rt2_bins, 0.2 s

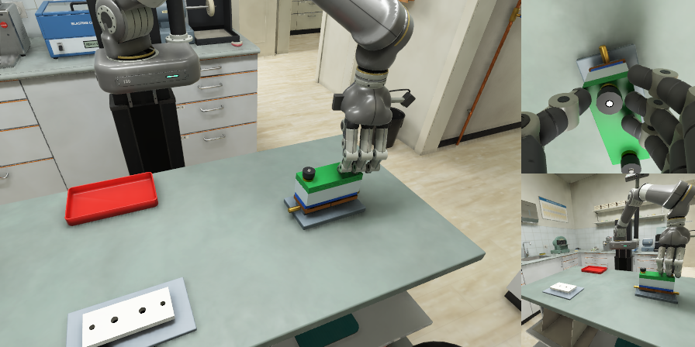R 625 413 133, 0 0 -100, 96 -29 0, 35, tips 0 -30 176, 30 28 178, 0 28 178, -30 27 178. Base. Camera 1121 -7 545, -74 30 -60, 36 93 2

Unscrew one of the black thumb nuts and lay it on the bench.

0 128 128 128 128 128 43 196 128 128 128 128 128 128 128 128 128 128 128 128 128 128 128
